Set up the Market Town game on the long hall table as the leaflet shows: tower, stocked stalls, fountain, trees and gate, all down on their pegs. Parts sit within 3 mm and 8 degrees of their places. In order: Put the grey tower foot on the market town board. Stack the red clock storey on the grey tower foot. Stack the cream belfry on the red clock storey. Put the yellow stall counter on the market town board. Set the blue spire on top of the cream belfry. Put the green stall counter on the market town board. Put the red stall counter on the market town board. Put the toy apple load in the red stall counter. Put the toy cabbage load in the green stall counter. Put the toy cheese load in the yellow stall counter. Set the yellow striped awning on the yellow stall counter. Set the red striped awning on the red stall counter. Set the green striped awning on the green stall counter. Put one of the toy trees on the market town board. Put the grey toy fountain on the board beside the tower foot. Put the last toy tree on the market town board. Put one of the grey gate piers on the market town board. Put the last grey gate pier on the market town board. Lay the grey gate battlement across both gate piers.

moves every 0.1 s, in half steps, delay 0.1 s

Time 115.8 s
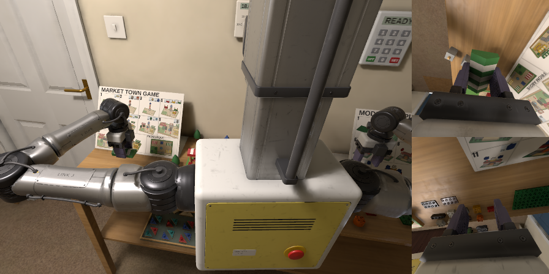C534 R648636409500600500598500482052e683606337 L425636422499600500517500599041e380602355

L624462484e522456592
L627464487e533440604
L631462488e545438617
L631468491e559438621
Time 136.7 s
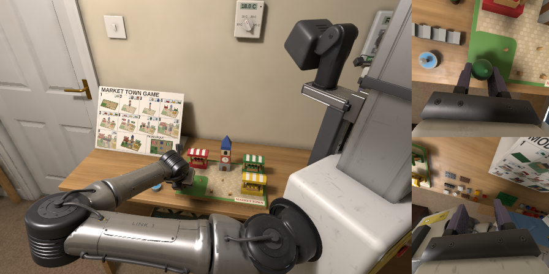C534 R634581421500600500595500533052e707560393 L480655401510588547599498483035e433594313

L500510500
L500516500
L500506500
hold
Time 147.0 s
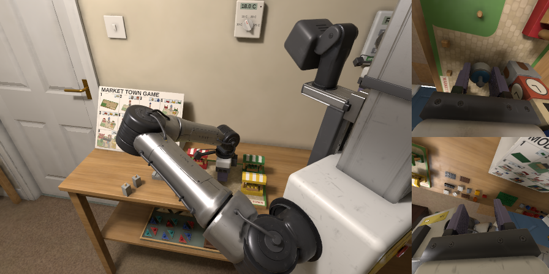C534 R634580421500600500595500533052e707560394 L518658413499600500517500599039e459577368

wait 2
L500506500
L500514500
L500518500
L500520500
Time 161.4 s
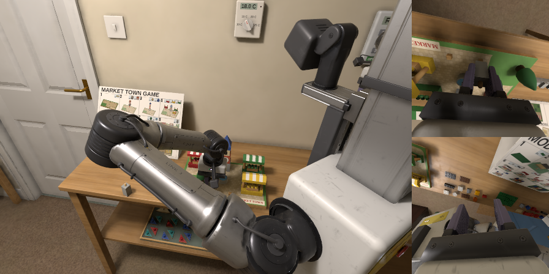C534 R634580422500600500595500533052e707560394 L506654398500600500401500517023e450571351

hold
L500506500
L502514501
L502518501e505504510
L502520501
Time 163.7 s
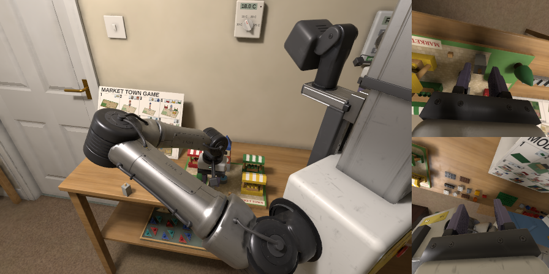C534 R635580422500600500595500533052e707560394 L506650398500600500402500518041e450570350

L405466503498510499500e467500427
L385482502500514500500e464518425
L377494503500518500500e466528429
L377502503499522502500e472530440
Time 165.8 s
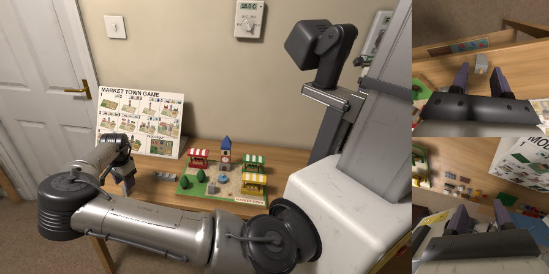C534 R635581422500600500595500533052e707560394 L426658399500600500414500551044e435589321

L500528500500500500471
L500518500
L500508500
hold
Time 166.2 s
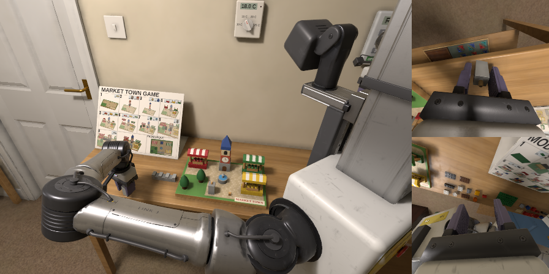C534 R635581422500600500595500533052e707560394 L426664399500600500414500551031e435592322

L500502500
hold
hold
L500484500
L506466502
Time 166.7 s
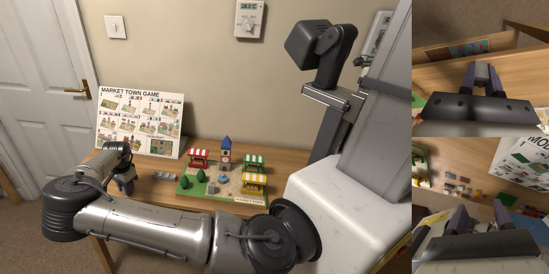C534 R635581422500600500595500533052e707560394 L426664399500600500414500551023e435592322

L527444512500504500500
L554432523500510500500
L583432532500522500500e512458523
L605442534500532500500
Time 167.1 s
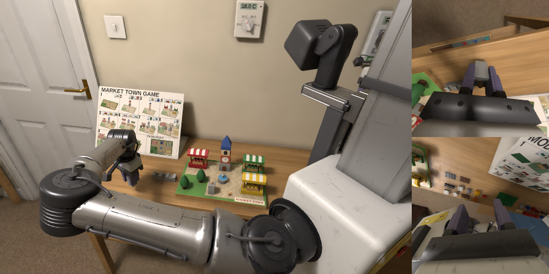C534 R634581422500600500595500533052e707560394 L434652403500600500417500556023e435588322

L616454530500542500500
L622464523498548499500
L625472517498550499500
L626478510500552500500e521472544
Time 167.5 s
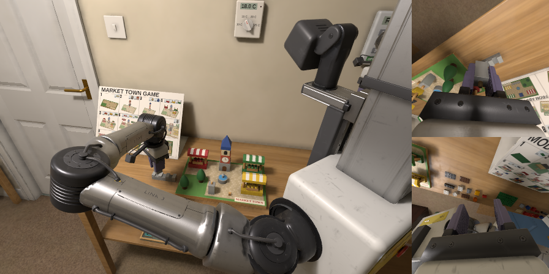C534 R635581422500600500595500533052e707560394 L459642409500600500439500579023e438580330

L628484498500552500500e522472542
L630488490500552500500e524478546
L629496481500552497500e525484548
L627504474500552497500e527486552
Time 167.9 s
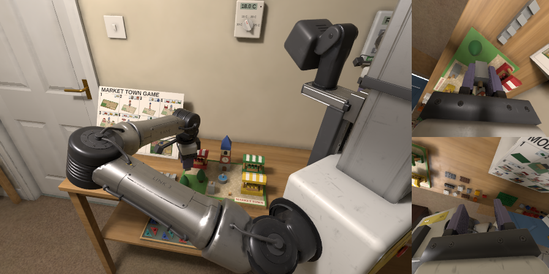C534 R635581422500600500595500533052e707560394 L487639408499600500474499596023e443575340

L623514463498550499500e530488554
L620522458498544499500
L609538456500534497500
L592552457500524497500
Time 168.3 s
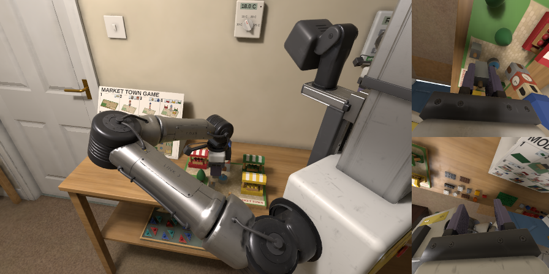C534 R635581422500600500595500533052e707560394 L513643400499600500508500600023e450572352

L558556468500514500500
L529548485500506500500
L510528495
hold
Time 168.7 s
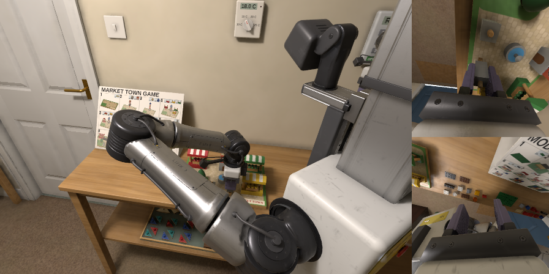C534 R635581422500600500595500533052e707560394 L524653395500600500517500599023e455577362

hold
hold
L500508500
L497514500e502502504
L497518500
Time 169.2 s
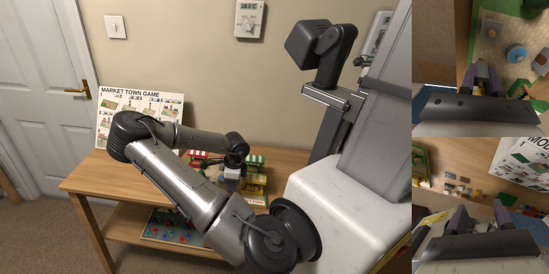C534 R635581422500600500595500533052e707560394 L524654395500600500517500599023e455578363

L500518500
L500518500
L500512500
L500508500
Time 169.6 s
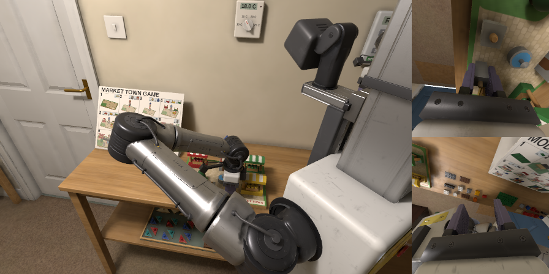C534 R635581422500600500595500533052e707560394 L523658395500600500517500599023e455580364

L500506500
hold
hold
L500502500500500500512
hold
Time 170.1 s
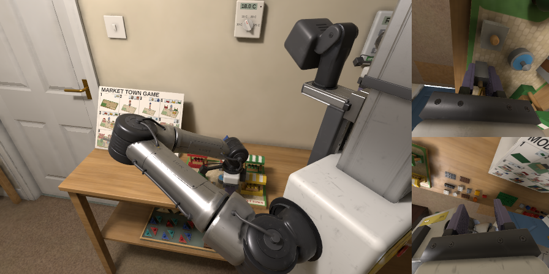C534 R635581422500600500595500533052e707560394 L523659395500600500517500599023e455580365

hold
hold
L500496500
L500484500
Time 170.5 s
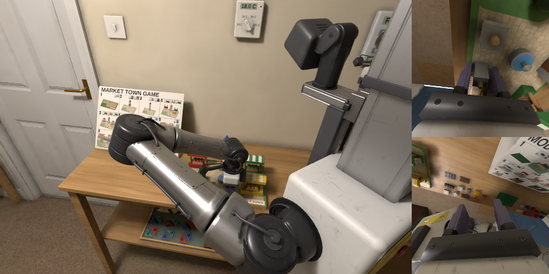C534 R635581422500600500595500533052e707560394 L523660395500600500517500599035e455581365

L500470500500500500509
L499456502
L493448502
L470452511
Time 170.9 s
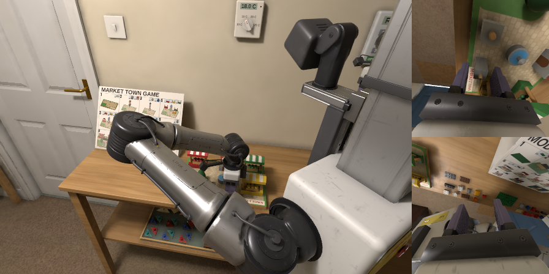C534 R635581422500600500595500533052e707560394 L523654395500600500517500599044e455577363

L442462525e473484451
L415472535e465494442
L397478541e464506440
L389484544e467514446
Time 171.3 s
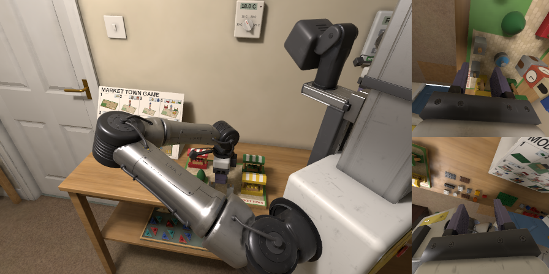C534 R635581422500600500595500533052e707560394 L512645399500600500517500599044e449574353

L386492545e472518455
L387500546e477518465
L389508544e484522479
L389518544e488526487
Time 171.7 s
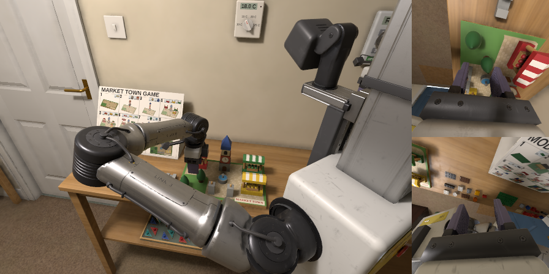C534 R635580422500600500595500533052e707560394 L488643409501600500517500599044e443577343

L391530544e491528498
L404548539
L422560533
L452560519
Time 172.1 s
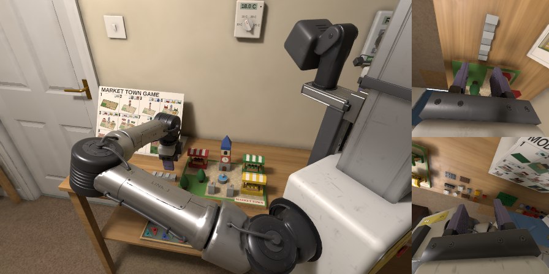C534 R634580422500600500595500533052e707560394 L467647417501600500517500599044e441584342

L479548509
L495528503
L500510503
hold
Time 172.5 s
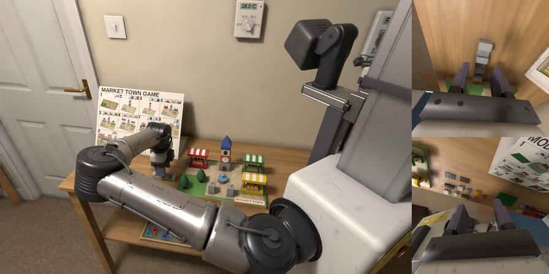C534 R635581422500600500595500533052e707560394 L458659420500600499517500599044e441590344

hold
L501512498
L501522498
L501532498
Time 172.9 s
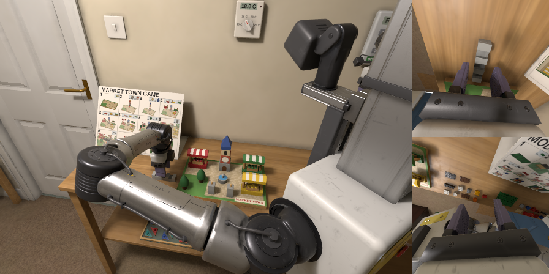C534 R634581422500600500595500533052e707560394 L458660420500600500517500599044e441590344

L500534500500500500490
L500532500
L500522500500500500471
L500514500
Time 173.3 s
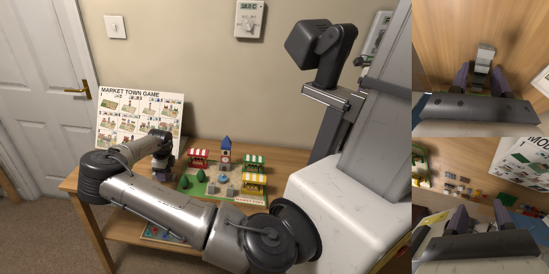C534 R635581422500600500595500533052e707560394 L458666420500600500517500599044e441593345

L500506500
L500502500
hold
hold
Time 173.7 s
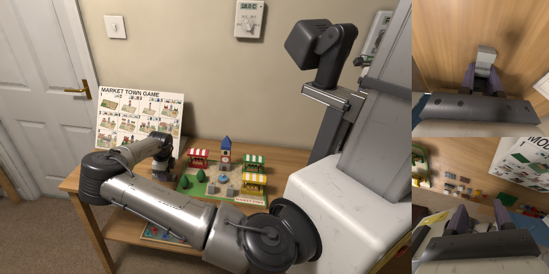C534 R635581422500600500595500533052e707560394 L458668420500600500517500599024e441594345

hold
hold
L498500499
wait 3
L501484498
L504464498e501474493
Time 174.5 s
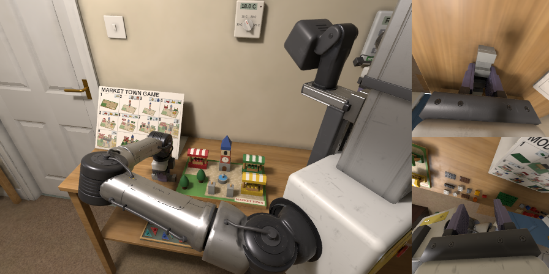C534 R635581422500600500595500533052e707560394 L458668420500600500517500599024e441594345

L519436493
L541418482
L570418470
L595430460
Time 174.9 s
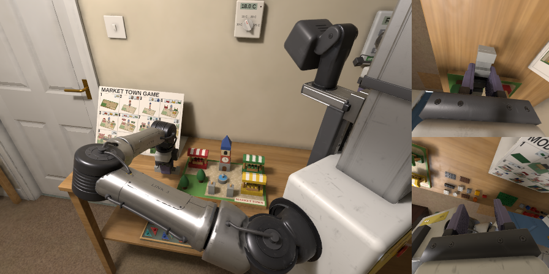C534 R634581422500600500595500533052e707560394 L464654417500600500517500599024e441587343

L610444454e510456495
L615458451e513458506
L618472448e517466517
L619484449e522470529
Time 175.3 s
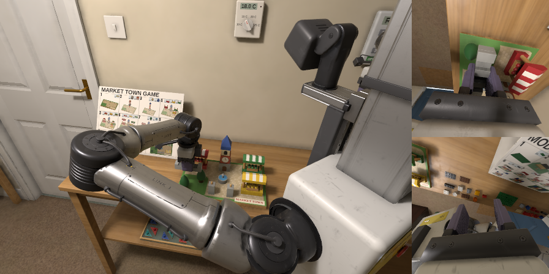C534 R635580422500600500595500533052e707560394 L488643407499600500517500599024e443578341

L618500451e526478540
L610512454e529484549
L579524465
L545530481
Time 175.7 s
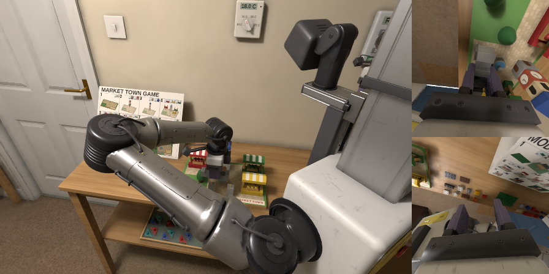C534 R635581422500600500595500533052e707560394 L511643397499600500517500599024e448573349

L519524493
hold
hold
hold
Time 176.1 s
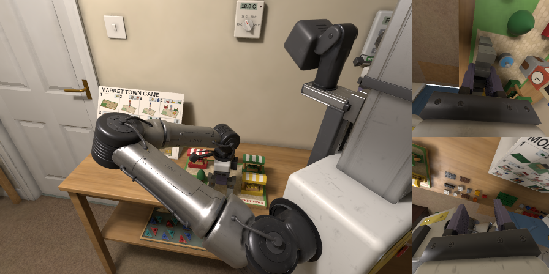C534 R635581422500600500595500533052e707560394 L515647396500600500517500599024e450574354

L500506500
L500514500
L500518500
L500516500
L500514500
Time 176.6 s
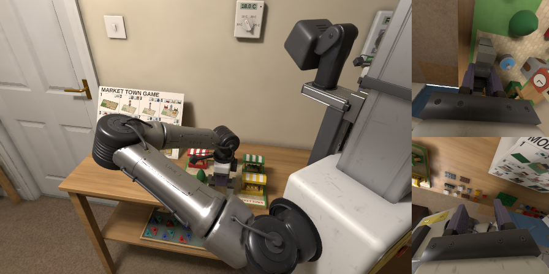C534 R635581422500600500595500533052e707560394 L515649396500600500517500599024e450576355

L500512500
L500508500
L500504500
L500502500
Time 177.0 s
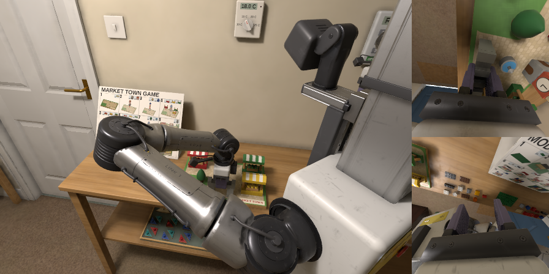C534 R635581422500600500595500533052e707560394 L515652396500600500517500599024e450577356

hold
hold
L500500500500500500511
hold
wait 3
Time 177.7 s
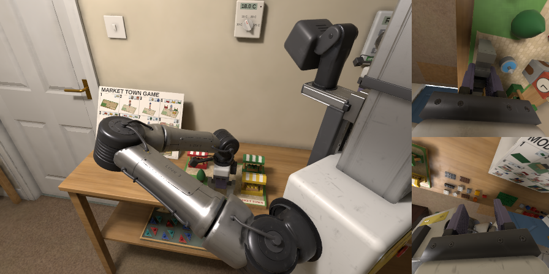C534 R635581422500600500595500533052e707560394 L515652396500600500517500599027e450578356

hold
L500494500
L500480500
L498458499500500500525e502472486
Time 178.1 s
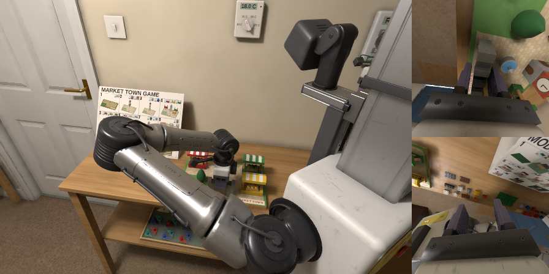C534 R635581422500600500595500533052e707560394 L515652396500600500517500599035e450577356

L494436498e501460474
L479424487e489460451
L455420470e475470421
L433426456e463480395
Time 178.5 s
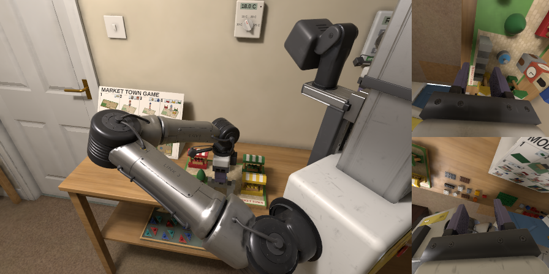C534 R635581422500600500595500533052e707560394 L513639395500600500517500599047e449570349

L418438448
L412450443
L409460441
L409468441e475532381
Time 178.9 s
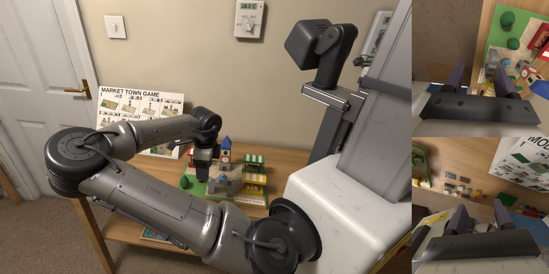C534 R635581422500600500595500533052e707560394 L497625384500600500517500599060e441569325

L412478443e483534391
L427488453
L448498466
L469502481
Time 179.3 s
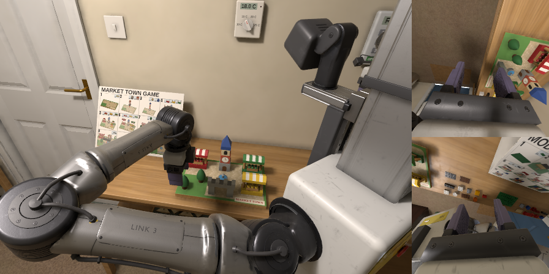C534 R634581422500600500595500533052e707560394 L479620372501600500517500599060e437577302

L487502491
hold
hold
hold
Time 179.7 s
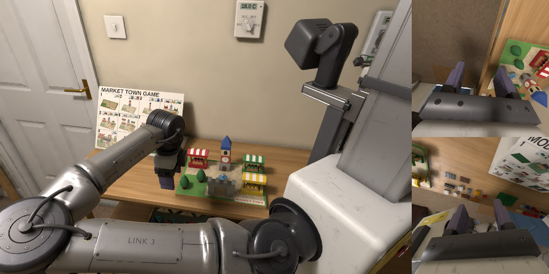C534 R635581422500600500595500533052e707560394 L475620370500600500517500599060e437580298

hold
hold
hold
hold
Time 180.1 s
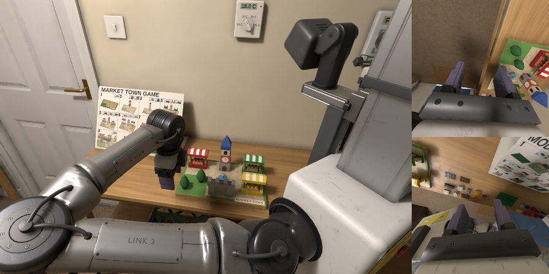C534 R635581422500600500595500533052e707560394 L475620370500600500517500599060e437580298

hold
hold
hold
hold
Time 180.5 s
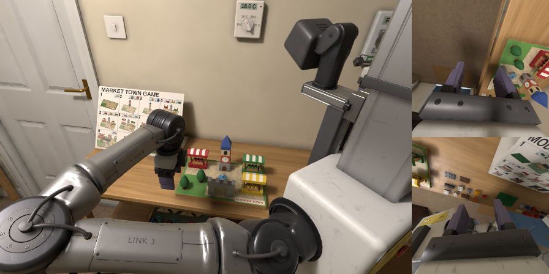C534 R635581422500600500595500533052e707560394 L475620370500600500517500599060e437580298

done
